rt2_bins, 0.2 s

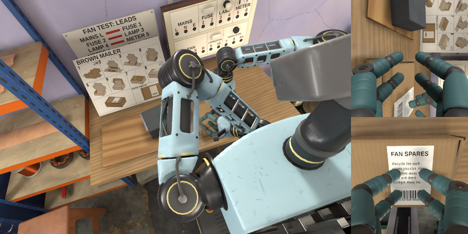R 437 -44 893, -6 1 -100, 1 -100 -1, 26, tips 18 -20 131, 19 22 131, -19 20 131, -19 -20 131. L 348 65 925, 73 47 -50, 56 1 83, 16, tips 19 16 131, 19 -16 131, -19 -16 131, -19 16 131. Base. Camera -27 224 1559, 57 -6 -82, -28 -95 -12

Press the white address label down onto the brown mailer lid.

0 114 127 117 127 123 130 200 128 128 128 128 128 128 128 128 128 128 128 128 128 128 128 128 128 128 219 128 128 128 128 128 128 128 128 128 128 128 128 128 128 128
